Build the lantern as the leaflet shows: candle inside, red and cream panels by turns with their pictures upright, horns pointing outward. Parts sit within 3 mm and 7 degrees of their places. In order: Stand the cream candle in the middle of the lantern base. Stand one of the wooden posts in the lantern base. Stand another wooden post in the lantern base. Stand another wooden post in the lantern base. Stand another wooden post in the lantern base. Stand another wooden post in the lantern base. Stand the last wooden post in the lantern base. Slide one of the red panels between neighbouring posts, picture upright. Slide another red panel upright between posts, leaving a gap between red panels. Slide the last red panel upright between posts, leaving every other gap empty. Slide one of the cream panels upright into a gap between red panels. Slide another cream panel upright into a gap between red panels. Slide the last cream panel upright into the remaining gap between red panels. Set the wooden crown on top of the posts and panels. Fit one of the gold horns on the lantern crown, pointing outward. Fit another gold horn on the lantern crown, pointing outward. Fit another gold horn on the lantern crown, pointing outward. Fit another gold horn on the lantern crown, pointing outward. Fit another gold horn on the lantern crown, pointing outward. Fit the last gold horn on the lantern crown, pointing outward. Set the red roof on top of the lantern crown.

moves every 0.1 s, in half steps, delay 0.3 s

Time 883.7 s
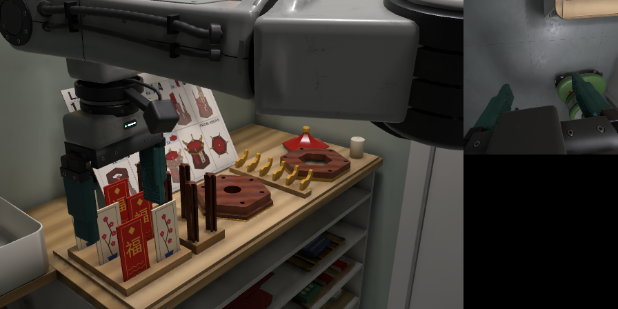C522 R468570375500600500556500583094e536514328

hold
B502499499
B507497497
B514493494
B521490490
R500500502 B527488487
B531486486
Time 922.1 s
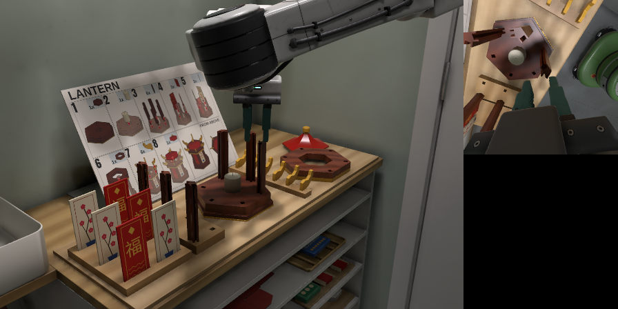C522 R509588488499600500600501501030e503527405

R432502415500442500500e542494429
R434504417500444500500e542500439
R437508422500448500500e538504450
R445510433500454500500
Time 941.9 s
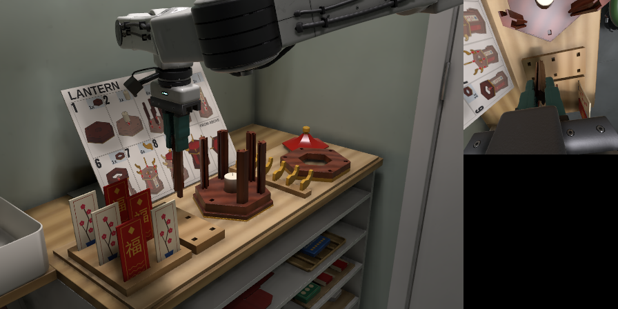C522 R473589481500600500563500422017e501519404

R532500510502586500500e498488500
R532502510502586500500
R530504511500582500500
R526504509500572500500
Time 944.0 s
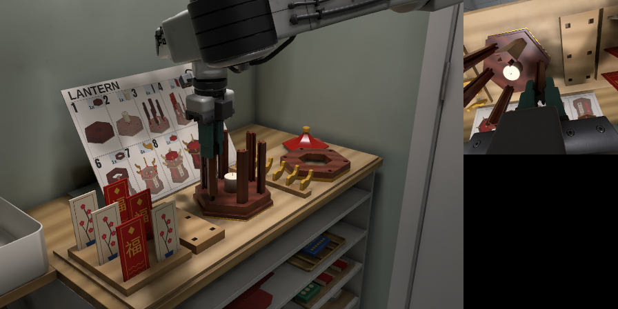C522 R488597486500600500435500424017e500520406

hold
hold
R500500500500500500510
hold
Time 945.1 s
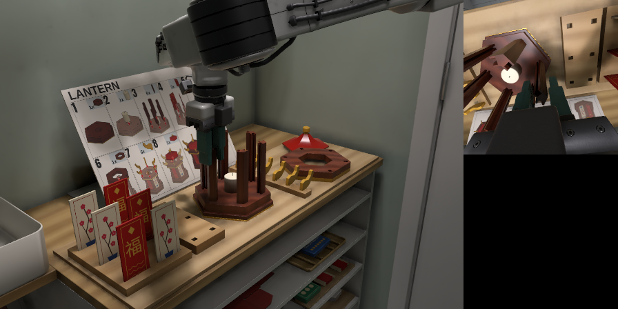C522 R488599486500600500435500424027e500520407

R500462498
R493444493500492500500
R485442484500480500505e505482481
R470456467500456500500e512494467
R454476449500434498500e517500460
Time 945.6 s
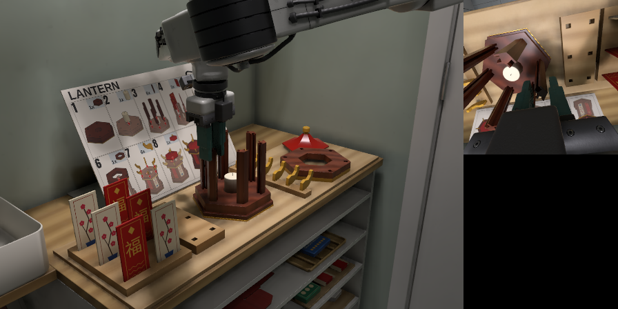C522 R488594486500600500435500424027e500516406

R444492439500422498500e521504458
R441504436500418500500e521508462
R441514436500418502500e521514468
R442518437498418500500e519518472
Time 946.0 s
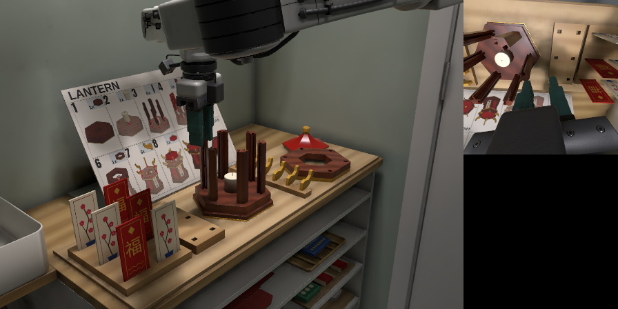C522 R480586477501600500468500405029e504516398

R442522437500418500500e516518479
R444526439500420500500e515516481
R451530446500430500500
R460532457498444500500
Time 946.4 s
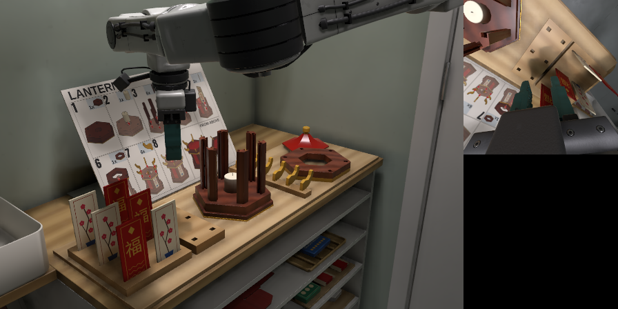C522 R468589464501600500529500404032e508519391

R472530469498460502500
R482524481500476502500
R492514491500490500500
R498504498
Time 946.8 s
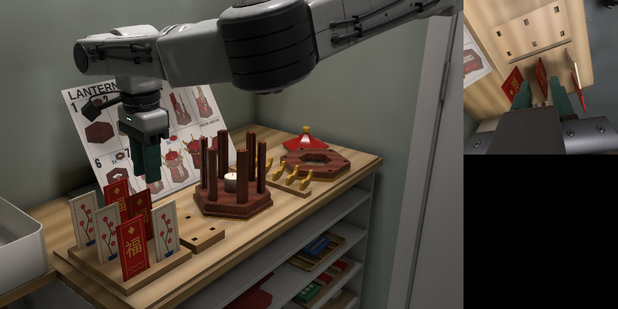C522 R458595452501600500570500429032e510524390

hold
hold
R502514500
R502532500
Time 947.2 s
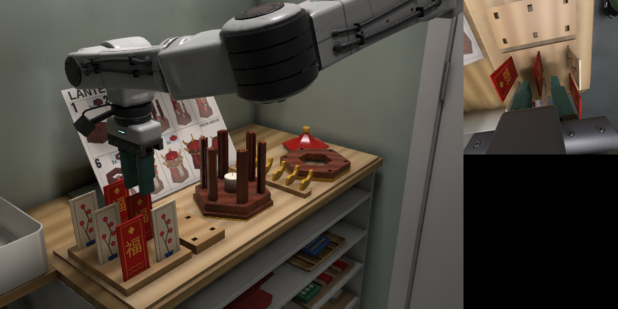C522 R457598451500600500575500434032e511525390

R502542500
R502544500500500500468
R500538500
R500530500e501510506
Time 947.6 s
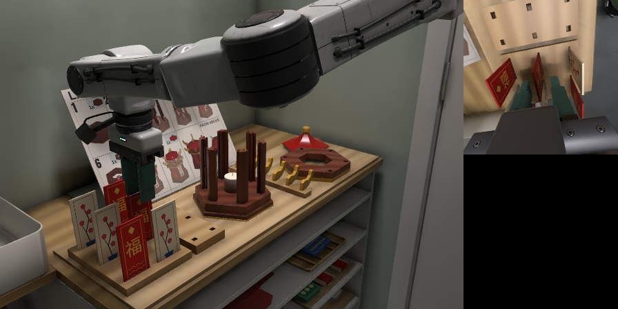C522 R457604451500600500575500434032e511528391

R500518500
hold
R502502500
hold
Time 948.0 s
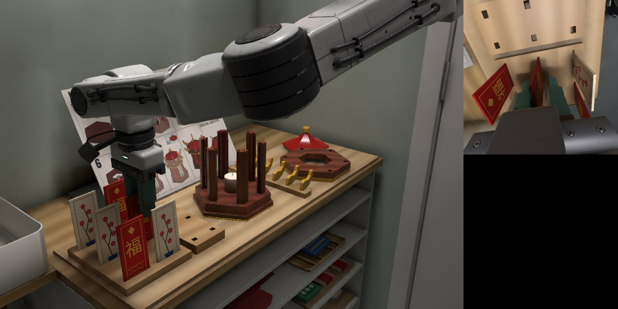C522 R457611451500600500575500434017e511531392

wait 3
R500496500
R500484500
R500468500
R500454500
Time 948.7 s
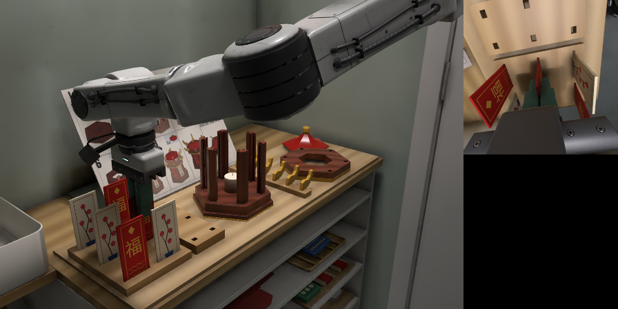C522 R457611451500600500575500434006e512531392

R502444502500502500500
R508430511500504500500
R514414522500510498500e487450496
R528406542499520496500e481442506
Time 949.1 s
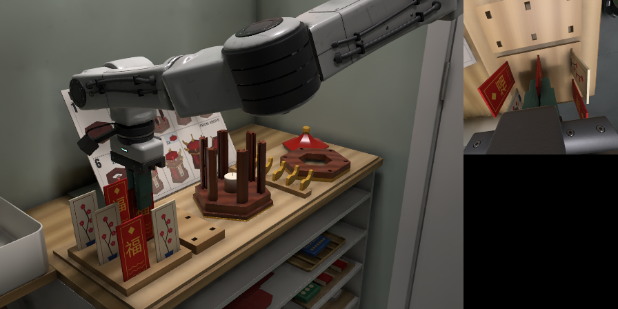C522 R457603451500600500575500434006e511527390

R541406560499528496500
R554416575499536494500e477474531
R563430586501542494500e473488544
R566446594501544494500e470494556
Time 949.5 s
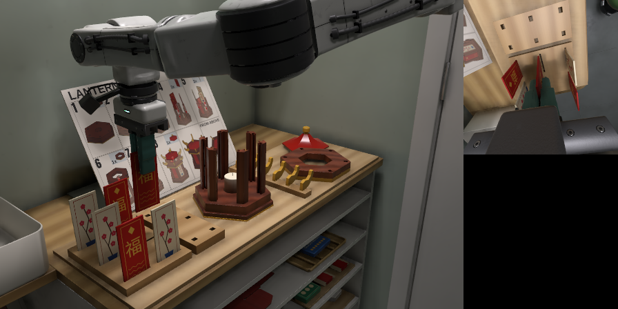C522 R462585457501600500568499426006e508516391

R568458595501546492500
R571468599502548491500
R571478601503550493500
R571486601503548493500e473498586
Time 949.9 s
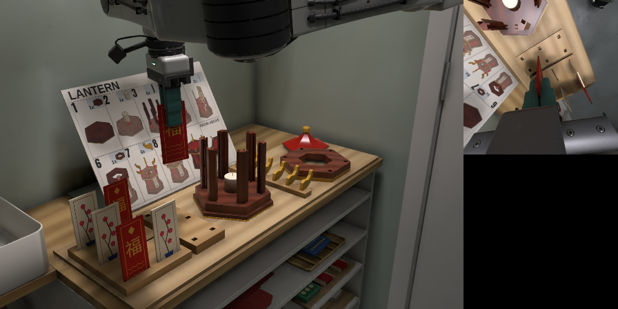C522 R475571476505600499542497409006e501514402

R569492599502546491500e476494592
R563500588505542493500e482488581
R552506572505534495500e490496565
R536510550503524495500e495504550
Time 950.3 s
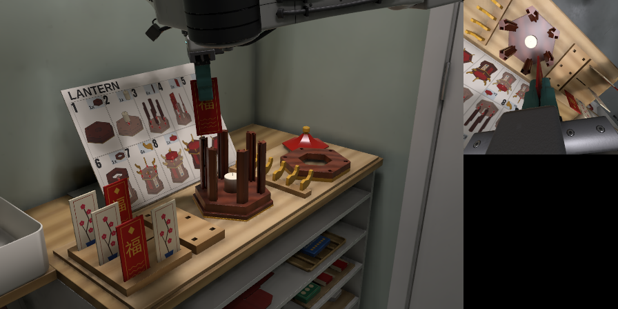C522 R489567498510599498506497400006e495513421

R522512533501516496500
R511508514
hold
R500500500
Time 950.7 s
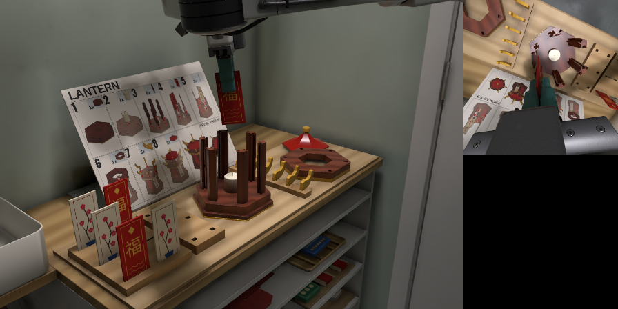C522 R499568512514599497483499401006e493513432

hold
R500500500
R500506500500500502500
R500514502
R500516502
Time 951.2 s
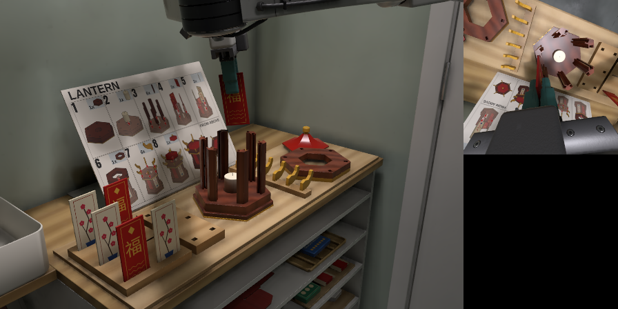C522 R500569514514599497481500402006e493514433

R500514500502502500500
R500510500
R498508500500500500500
R498510500
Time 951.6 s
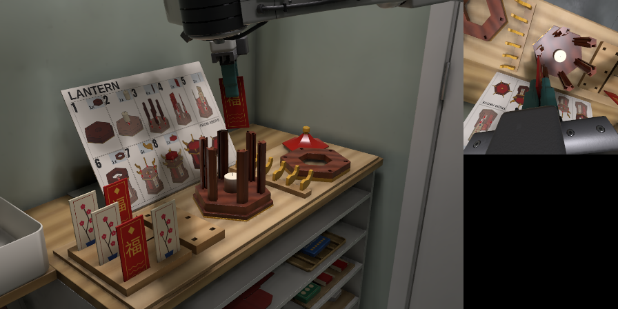C522 R500572514513599497481500402006e493516433

R500512500501500504500
R506516497502500510500
R511520496503500516500
R514524497505500517500
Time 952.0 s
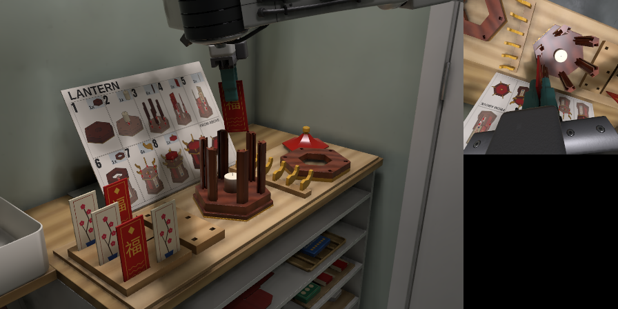C522 R499574514513599498481500402006e494517433

R512530498505500515500
R508542499
R502552500e505522503
R500560500e505524505
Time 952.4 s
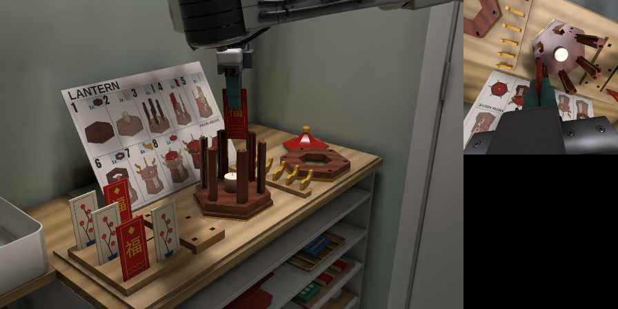C522 R501579513502600500481501402006e494518431

R500562500
R502558500
R500548500
R500536500
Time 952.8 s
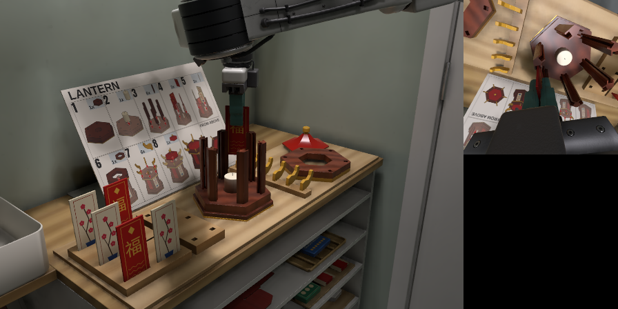C522 R502591513500600500481500402006e495524431

R500528500500500502500
R502518500
R502510500
R500504500
